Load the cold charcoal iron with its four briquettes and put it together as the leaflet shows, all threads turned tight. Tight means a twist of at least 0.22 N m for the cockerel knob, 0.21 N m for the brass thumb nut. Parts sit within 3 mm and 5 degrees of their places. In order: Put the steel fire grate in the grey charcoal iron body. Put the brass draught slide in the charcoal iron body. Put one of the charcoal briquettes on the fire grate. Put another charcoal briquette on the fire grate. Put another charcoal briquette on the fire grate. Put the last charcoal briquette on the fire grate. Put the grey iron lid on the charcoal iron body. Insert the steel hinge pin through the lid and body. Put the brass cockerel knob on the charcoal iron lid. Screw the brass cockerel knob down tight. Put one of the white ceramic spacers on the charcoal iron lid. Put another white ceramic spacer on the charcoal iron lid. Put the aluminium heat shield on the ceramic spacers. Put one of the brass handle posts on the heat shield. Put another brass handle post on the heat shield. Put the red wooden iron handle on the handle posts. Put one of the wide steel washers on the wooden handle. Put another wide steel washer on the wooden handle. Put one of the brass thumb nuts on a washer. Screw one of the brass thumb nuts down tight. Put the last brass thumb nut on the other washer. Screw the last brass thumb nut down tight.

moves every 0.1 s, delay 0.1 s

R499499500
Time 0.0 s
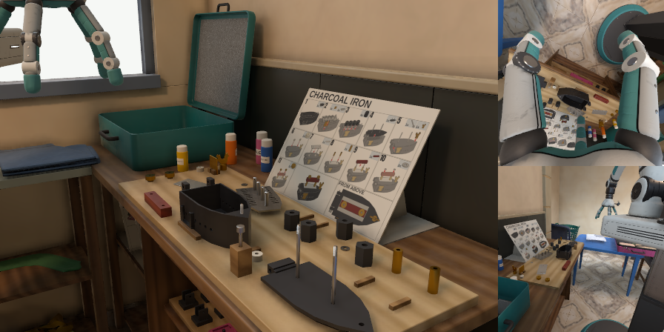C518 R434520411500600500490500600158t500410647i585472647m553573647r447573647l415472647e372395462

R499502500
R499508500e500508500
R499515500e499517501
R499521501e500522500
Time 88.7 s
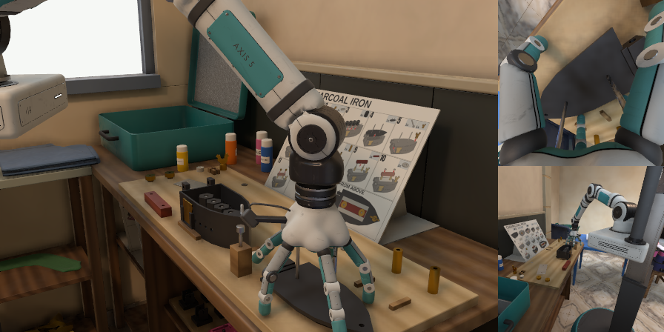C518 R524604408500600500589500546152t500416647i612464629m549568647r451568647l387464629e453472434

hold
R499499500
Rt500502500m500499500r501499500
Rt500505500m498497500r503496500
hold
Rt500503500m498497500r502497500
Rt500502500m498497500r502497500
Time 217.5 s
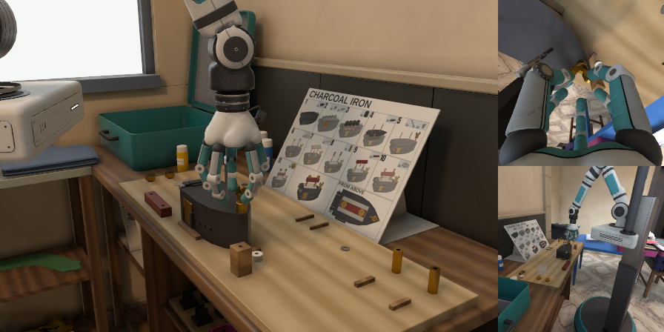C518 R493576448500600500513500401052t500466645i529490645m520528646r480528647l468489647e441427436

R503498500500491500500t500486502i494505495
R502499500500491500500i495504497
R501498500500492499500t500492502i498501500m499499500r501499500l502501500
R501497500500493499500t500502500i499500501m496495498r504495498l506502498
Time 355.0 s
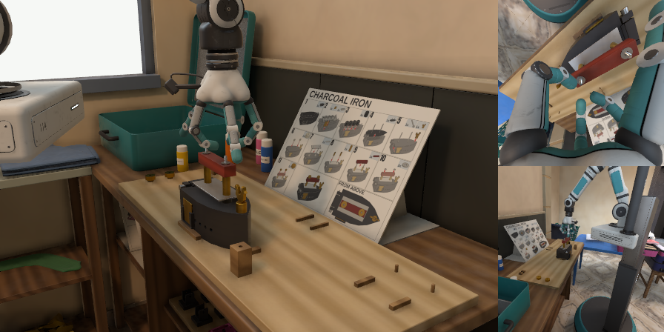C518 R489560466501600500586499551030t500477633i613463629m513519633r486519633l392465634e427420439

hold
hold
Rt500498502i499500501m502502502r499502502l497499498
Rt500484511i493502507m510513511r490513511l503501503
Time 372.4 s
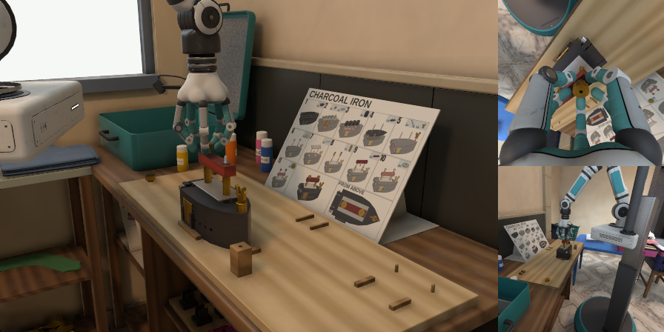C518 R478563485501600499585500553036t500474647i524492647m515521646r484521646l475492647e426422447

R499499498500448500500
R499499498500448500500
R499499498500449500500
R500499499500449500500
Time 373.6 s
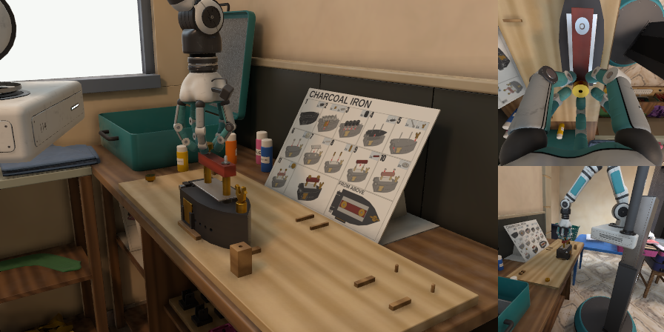C518 R478563485501600500405501531036t500474647i524492647m515521646r484521646l475492647e426421447

R499499499500454501500
R499499499500464501500
R499499499500481500500
hold
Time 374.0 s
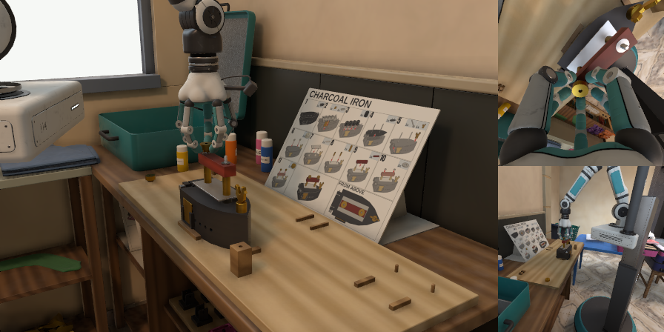C518 R479563485500600499408500461036t500474647i524492647m515521646r484521646l475492647e426422447

hold
Rt500501500i499500500l501501500
R500499499500502500500t500505500i496501500m498497500r502497500l505502500
R500499499500503500500t500506500i495501500m498496500r503496500l506502500
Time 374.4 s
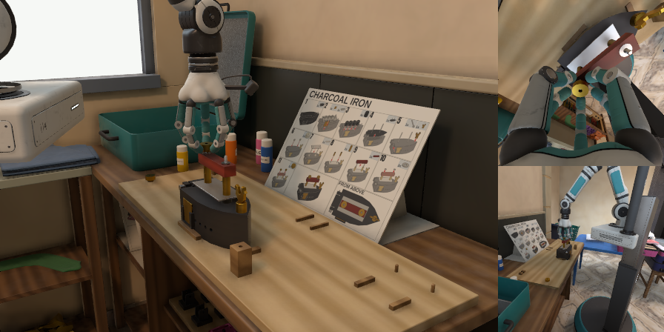C518 R479563485501600499408500461034t500476647i523492647m515521646r485520646l477493647e426422447

R499500499500503500500t500506500i495502500m498496500l506502499
R499500499500503500500t500506500i495502500m497496500r503496500l506502499
R499499499500505500500t500501499i495502500m497496500r503496500l501500499
R498499498501518499500t500500499i495502500m499498500r500500499
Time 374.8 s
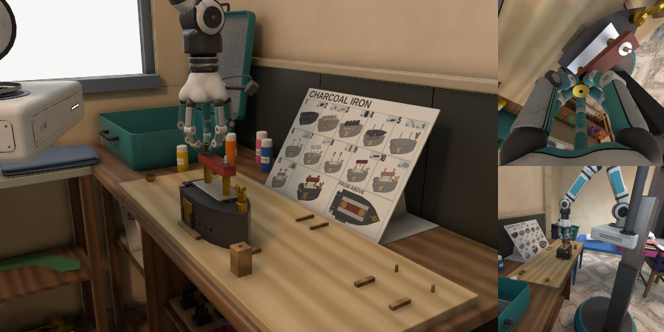C518 R479563485500600499406500466025t500480648i518494647m513517647r488517647l481494647e426422448

R498499498501533499500t500505498i497501498m498498498r502497498l505501498
R499499499500543500500t500509497i493503495m496495496r504494496l510503496
R499500500500549500500t500511495i489505493m493492495r507489494l515504493
R499499499500551500500t500511495i488505493m493491495r506488494
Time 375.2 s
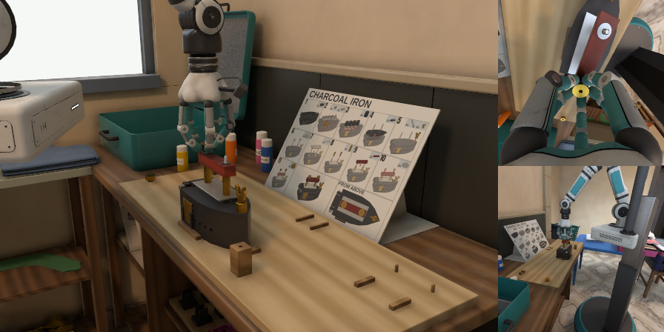C518 R479563485501600499404501527023t500482647i517494647m512516646r489518646l482495647e426422447

R499499499501551500500t500510495
R499499500501551499500l514502493
R499499500500552499500r504487494
R499499500500552500500
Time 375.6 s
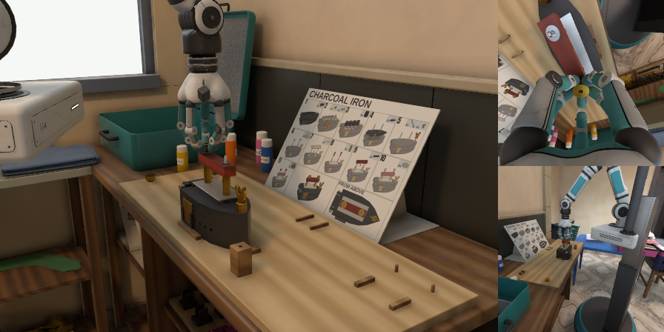C518 R478563485501600499443501582022t500482647i517494646m512515646r489517646l482495647e426422447

R500499500501551500500
R500499500501551499500
R500499500500551499500i489506493m493492495r504488494
R500499500500551500500
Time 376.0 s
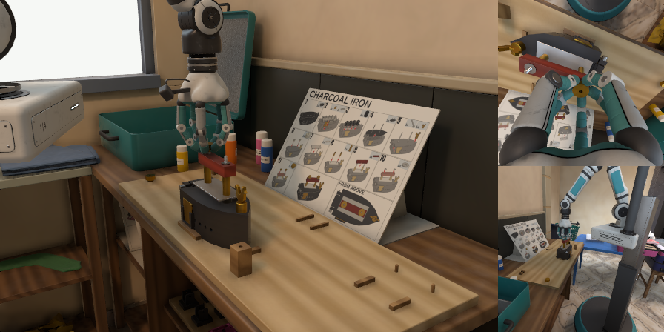C518 R478563485501600499527501596022t500482647i517494646m511515646r489517646l482495647e426422448

R501499499501551500500
R501499499501552499500
R501499499501552499500
R501499499501551499500m494492495r503487494l514502493
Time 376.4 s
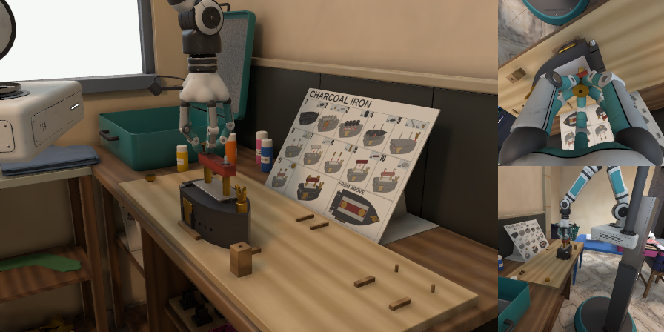C518 R478563485501600499587500549022t500482647i517494646m511515646r489517646l482495647e426422448

R501499499501551499500
R501499499500551500500
R501499498500551500500
R501499498501551499500
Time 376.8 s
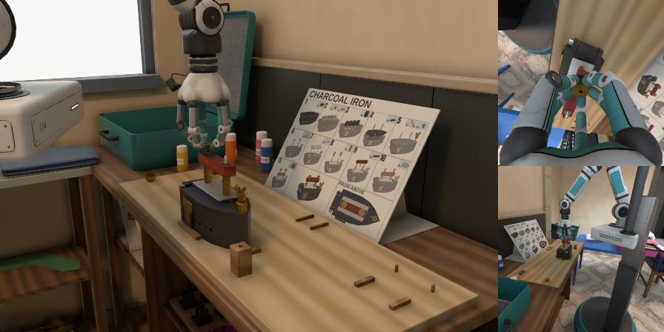C518 R478564485500600499596500473022t500482647i517494646m511515646r488516646l482494647e426422448

R500499498501552499500
R500499498500552499500
R500499497500551499500
R500499497501551499500
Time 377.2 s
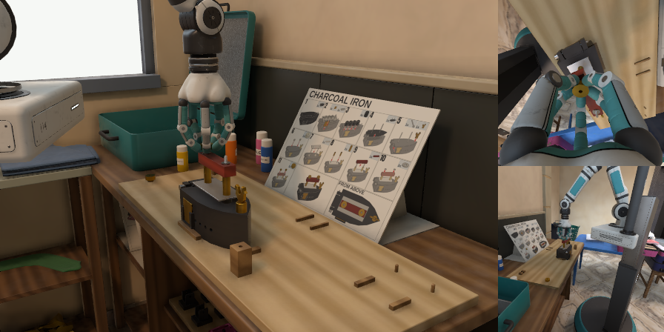C518 R479564485501600499549499413022t500482647i516494646m511515646r488516646l482494647e426422448

R500499497501551499500
R499499498500551500500
R499499498500551500500
R499499498500549499500
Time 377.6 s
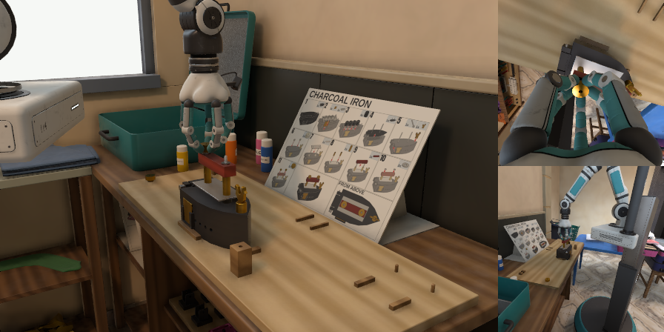C518 R479564485500600500473500404022t500482647i516494646m511515646r488516646l482494647e426422448

R499499498500544499500
R499499498500530500500
R499499498500512500500
hold
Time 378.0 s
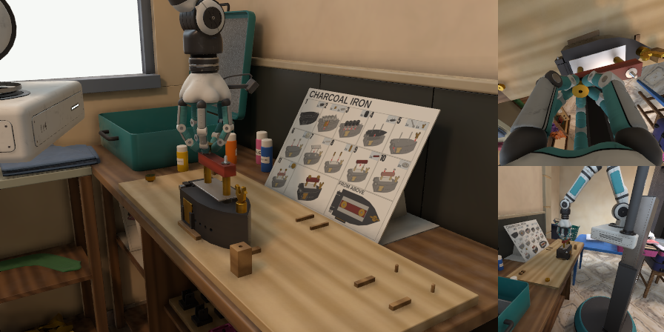C518 R479564485500600500434500425022t500482647i516494646m511516646r488516646l482494647e426422447

Ri490506494m496491495l514504492
Rm496492495r505488494l514504493
Rt500505498i495503498m498496498r502494498l507502497
R499499498500498500500t500499500i500499500m499500500r500499500l500499500
R499499498500497500500m500501500r499500500
R499500499500497500500i501500500r500501500l500500499
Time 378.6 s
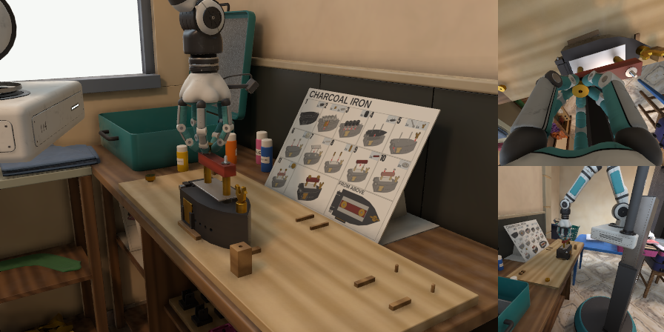C518 R479563485500600500435500424024t500480647i517494647m511516646r487517647l480493647e426422447

R499500499500488500500t500500499i501500499m501501499r500501499l500500499
R499499499500472500500t500499500i502500500m502501500r499502500l499500500
R499499499500460500500t500494499i505499500m504504500r497504500l495499500
R499499499499453500500t500493499i506498500m504505500r497504500l494499499
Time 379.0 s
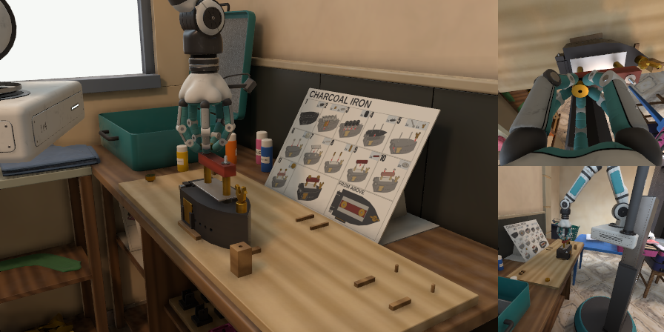C518 R479564485500600500453500412027t500479647i518494646m512517646r487518646l479492647e426422447

R499499499499449500500t500496499m503503500
R499499500500448500500t500499500i503499500m501501501r500501500l499500500
R499499500500449500500
R500499499500449500500
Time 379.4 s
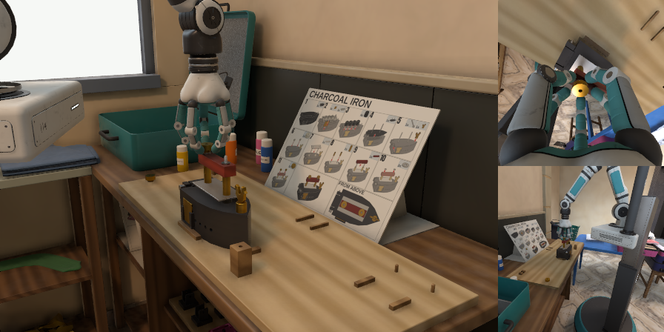C518 R479564485501600499535499406037t500473646i524492646m515521646r484522646l474492646e426422448

R500499499500449501500t500501500
R499499499500449501500
R499499499500449500500
R499499499500448500500
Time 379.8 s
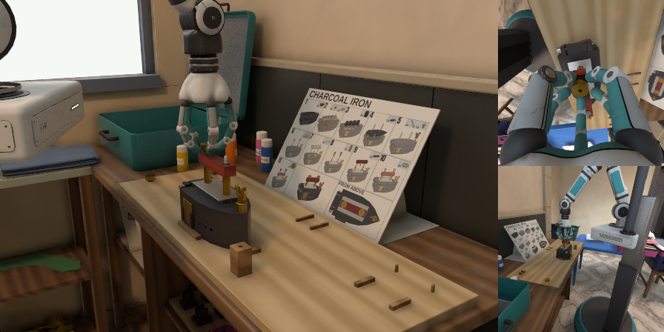C518 R479564485501600499591499459036t500474646i524492646m515521647r485521647l475492647e426422447

R499499499499448500500
R499499499499449500500
R499499499500449501500
R499499499500449501500
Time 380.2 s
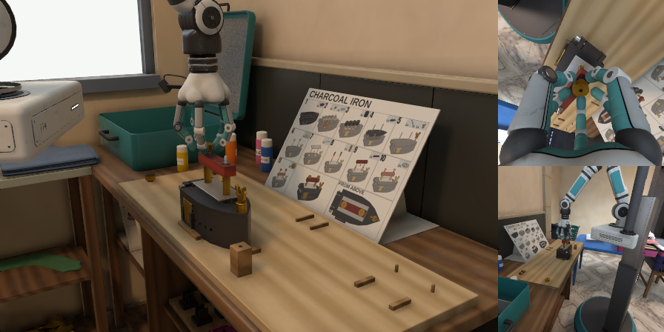C518 R479563485501600499596499526036t500474646i524492646m515521647r485521647l475492647e426422448

R499500499500449500500
R499500499500448500500
R499499499499448500500
R499499499499449500500
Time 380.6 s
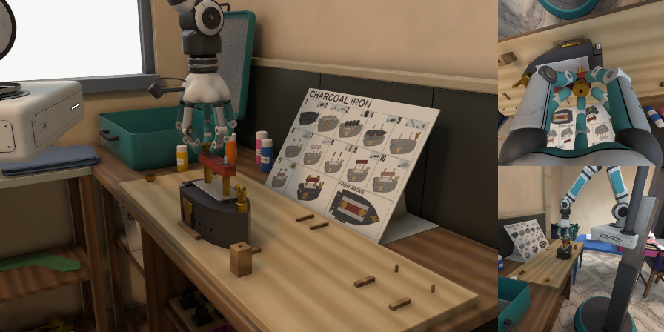C518 R478564485501600500540500592036t500474646i524492646m515521647r485521647l475492647e426422448

R499499499500449500500
R499499499500449501500
R499499498500449500500
R499499498500448500500
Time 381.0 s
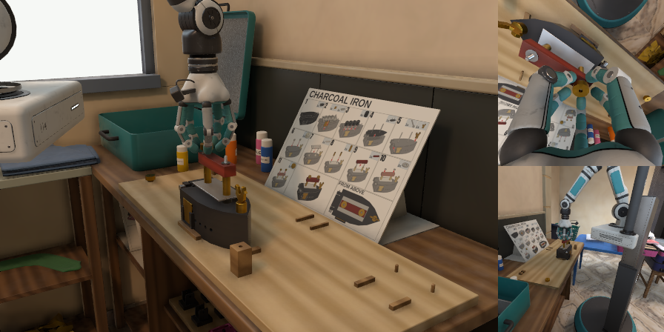C518 R478564485500600499464501593036t500474646i524492646m515521647r485521647l475492647e426422448

R499499499499448500500
R499499499499449500500
R499499499500449500500
R500499499500449501500
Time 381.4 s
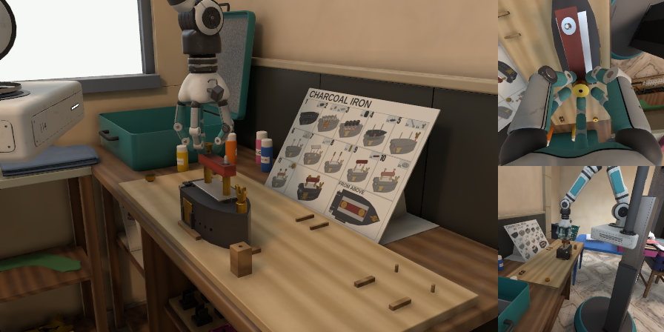C518 R478564485501600499408501540036t500474646i524492646m515521647r485521647l475492647e426422448

R500499498500450500500
R499499499500454500500
R499499499500464500500
R499499499500481500500
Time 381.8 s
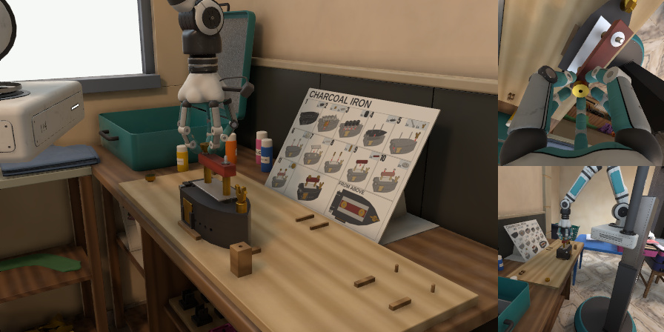C518 R478564485501600499405500469036t500474646i524492646m515521647r485521647l475492647e426422448

R499499499500494500500
hold
hold
R500499499500502500500t500502500i498501500m499498500r501498500l502501500
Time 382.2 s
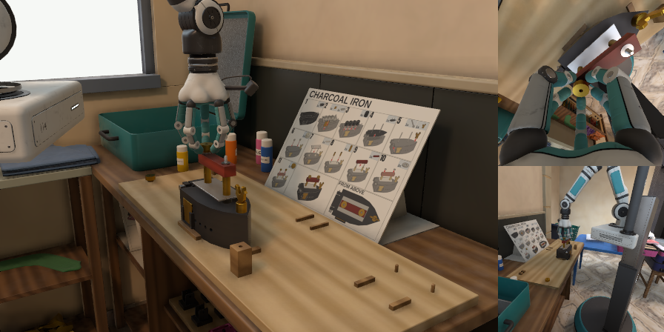C518 R478564485501600499409500459036t500474646i524492646m515521647r485521647l475492647e426422448

R500499498500503500500t500504500i496502500m497496500r503496500l505502500
R499499498500503500500t500504500m497496500
R499499499500503500500t500505500i496501500m497496500r503496500l505501500
R499499499500502500500t500504500i496501500m497495500r503496500l505501500
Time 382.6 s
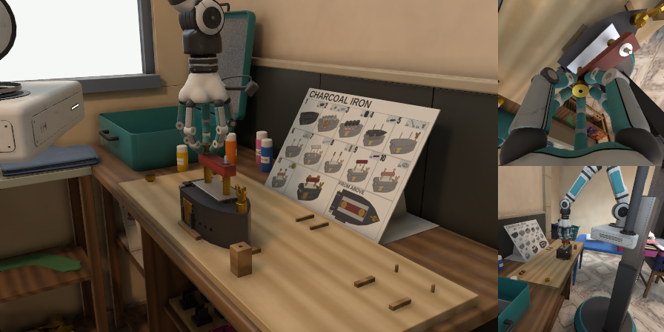C518 R478563485501600499407500463028t500478646i521493646m513518647r487518647l479493647e426422448

R499500499500505500500t500505500i496501500m497495500r503496500l501500500
R499500499501518500500t500499500i495502500m500500499r500499500
R499500499501533499500t500502499i498501499m497497498r501497498l504501498
R499500499500544499500t500505497i494502496m493493495r504493496l509503496
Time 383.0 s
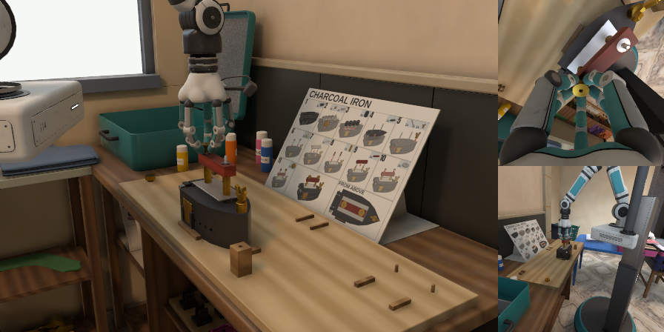C518 R478563485501600500402500482025t500480647i518494647m513516647r489517647l480493647e426422447

R499499499500549500500t500509496i491503494m491489494r507489494l513504494
R500499499501551500500t500510495i489504494m490489493r508489493l514505493
R500499499501551499500
R500499499500551499500
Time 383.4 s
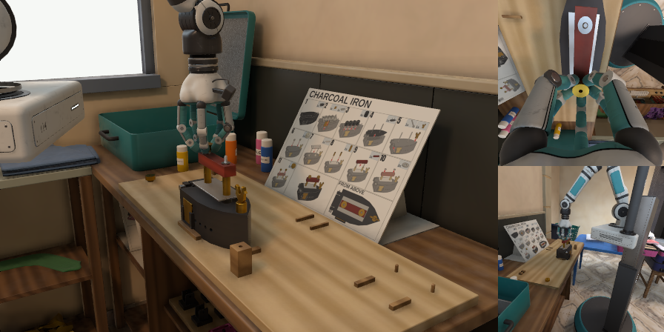C518 R478564485501600500411501545022t500481646i518494646m512515647r489516647l482494647e426422447

R500499499500551500500r506489494
R500499499501551500500m489490493l512504494
R500499499501552499500
R500499499500552499500
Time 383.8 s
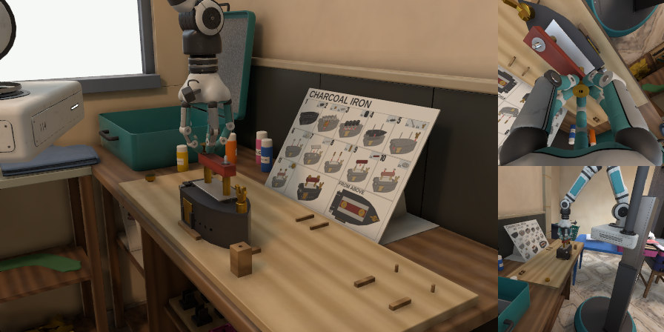C518 R478564485501600500478500598022t500481646i518495646m512515647r489516647l482494647e426422448

R500499499500551500500
R500499499501551500500
R500499499501551500500
R500499499500551499500
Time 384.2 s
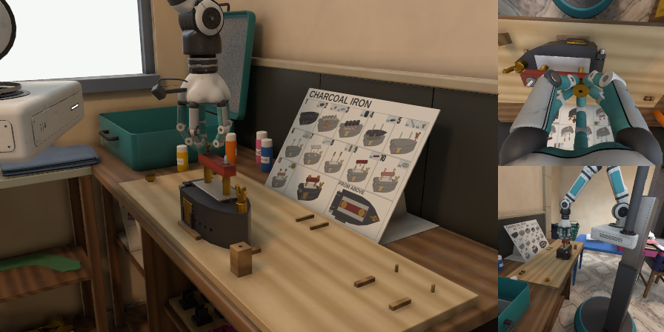C518 R478564485501600500545500589022t500481646i517495646m512515647r489516647l482494647e426422448

R500499498500552499500
R500499498501551500500
R500499498501551500500
R500499498500551500500
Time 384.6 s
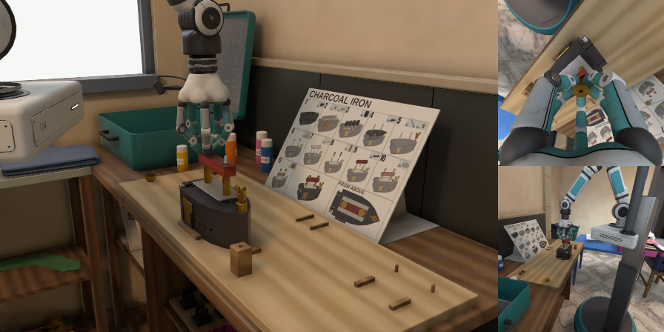C518 R478564485501600500598500522022t500481646i518495646m512515647r489515647l482493647e426422448

R500499498500551500500i489502494m489490493l512506494
R500499498500552499500
R499499498500552499500
R499499498501551499500
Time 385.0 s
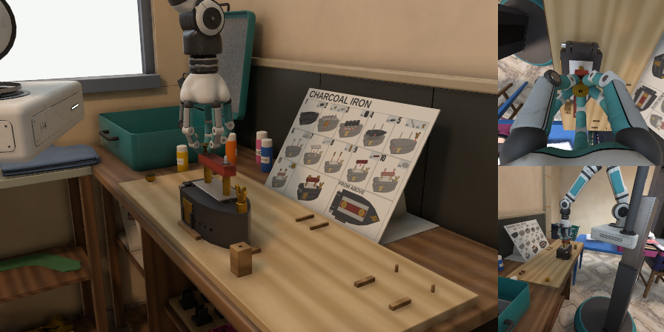C518 R479564485501600499584499446022t500481646i517494646m512514647r489515646l482494647e426422448

R499499498501551500500
R499499498500551500500
R499499498500551500500
R499499498500551499500
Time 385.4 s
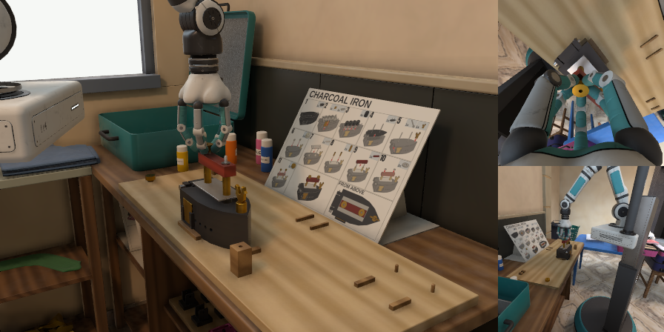C518 R479564485500600499521499402022t500481646i517494646m512514647r489515647l482494647e426422448

R499499498500551499500m488491493l512506493
R499499499500548499500
R499499499501544500500
R499499499501530500500
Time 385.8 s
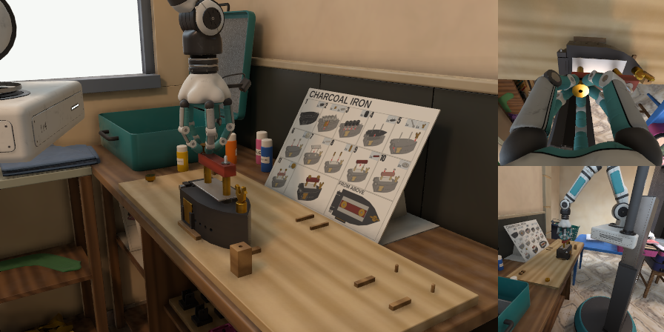C518 R479564485501600499449500414022t500481646i517494646m511515647r489515647l482494647e426422448

R499499499500513499500
hold
hold
hold
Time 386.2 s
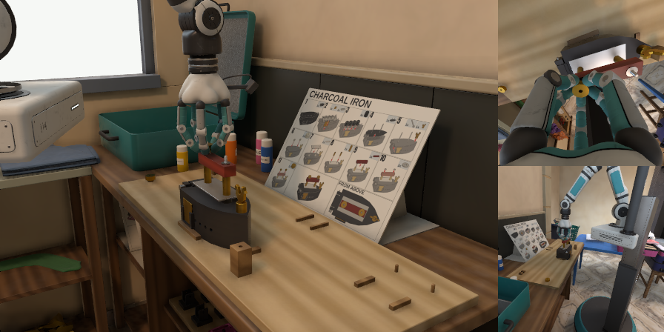C518 R479564485501600499433500425022t500481646i517494646m511515647r489515647l481494647e426422448

hold
hold
R498499499
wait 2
R498499499500499500500t500506497i493502497m492493495r505492496l509505496
R498499499500498500500t500502499i498501499m498498499r501498499l503501499
R498499499500497500500t500499500i500499500m500501500r500501500l499500500
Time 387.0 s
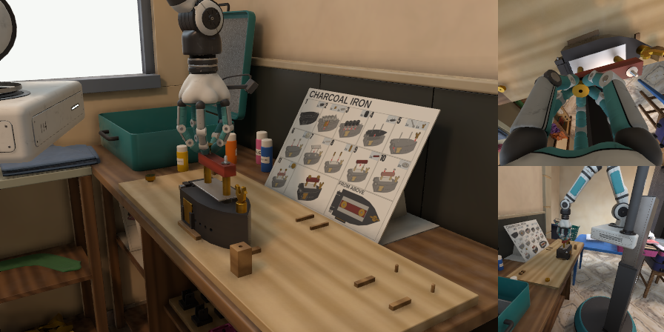C518 R478564485501600499434500425022t500481646i518494646m512515647r489515647l481493647e426422448

R498499499500494500500i500499500r500501500
R499500499500482500500t500499500i500500499m500501500r499501500l499500500
R499500499500467501500i500499500l499500500
R499499499500456501500t500497499i502498499m502503499r498503499l497499499
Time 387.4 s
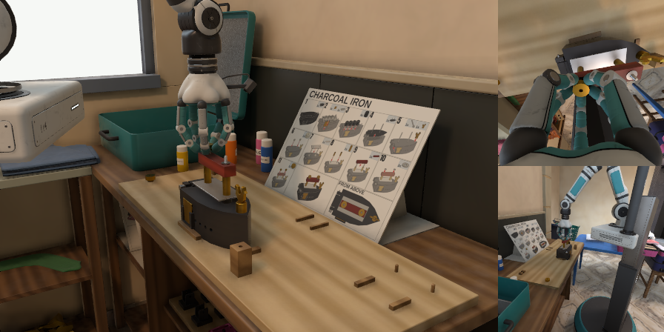C518 R478564485501600499445500416025t500479647i520494647m512516648r488517647l480493647e426422448

R499499499500451500500t500495499i505497499m504505499r497504499l495499499
R499499499500449500500t500495500r497504500
R499499498500449500500t500498500i503499500m502503500
R500499498500449500500i501500501m500501500
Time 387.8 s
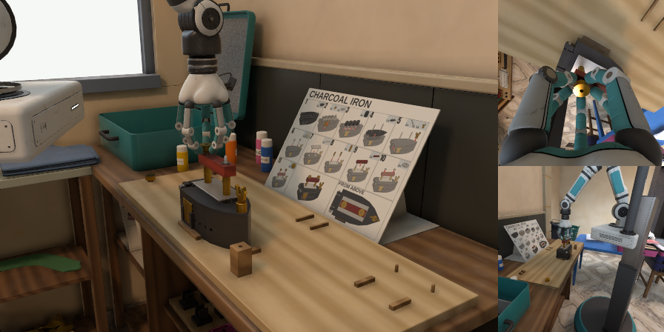C518 R478564485501600499524499403035t500474646i524492646m516521647r485520646l476492646e426422448

R500499499500448500500
R499499499499448500500
R499499499499449500500
R499499499500449501500
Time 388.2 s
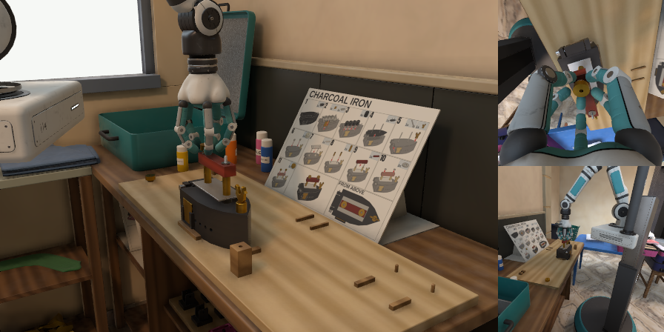C518 R478564485501600499586499449036t500474646i525492647m515521647r485521647l475492646e426422448

R500499499500449501500
R500499499500449500500
R499499499500448500500
R499499499499448500500
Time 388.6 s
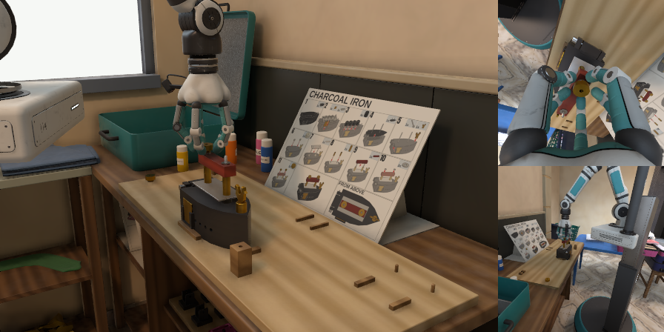C518 R478564485501600500597499524036t500474646i525492647m515521647r485521647l475492646e426422447

R499499499499449500500
R499499499500449501500
R499499499500449501500
R499500499500449500500
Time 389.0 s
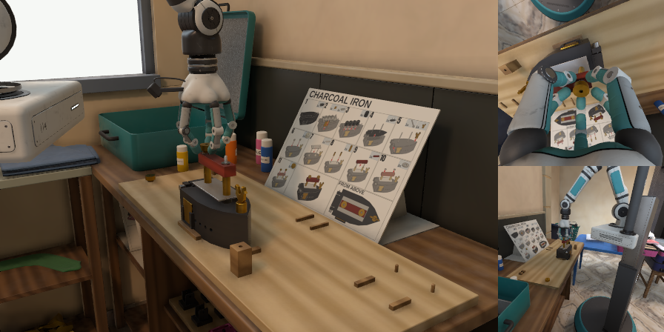C518 R478564485500600500551500586036t500474646i525492647m515521647r485521647l475492646e426422448

R499500499500448500500
R499499499499448500500
R499499499499449500500
R499499499500449500500
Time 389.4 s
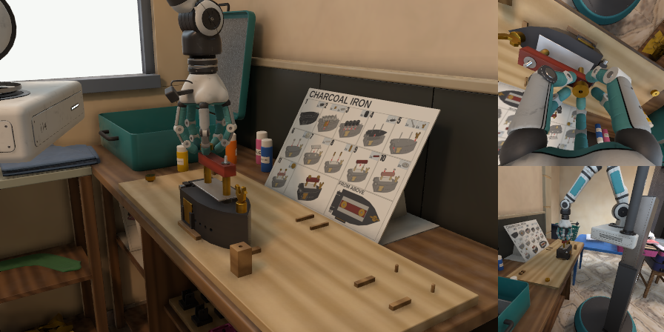C518 R478564485501600499474501597036t500474646i525492647m515521647r485521647l475492646e426422448

R500499499500449500500
R500499499500449500500
R499499499500448501500
R499499499500448500500
